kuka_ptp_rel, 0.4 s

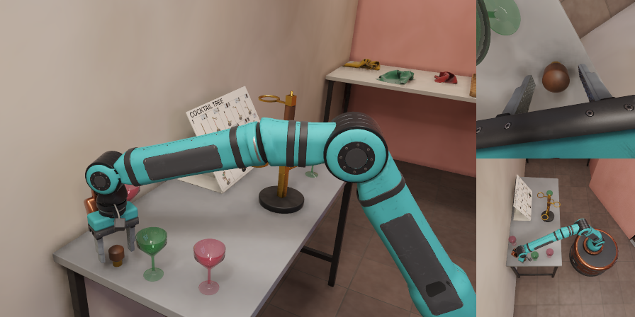R joints -41 30 78 0 72 40, 724 570 40, 0 0 -100, 0 100 0, 68. Camera -118 902 707, 69 -59 -42, -64 -77 4

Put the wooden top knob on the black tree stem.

PTP_REL {A1 0.01, A2 0.02, A3 0.01, A4 0.00, A5 0.07, A6 -0.01}
GRIP(64.0)
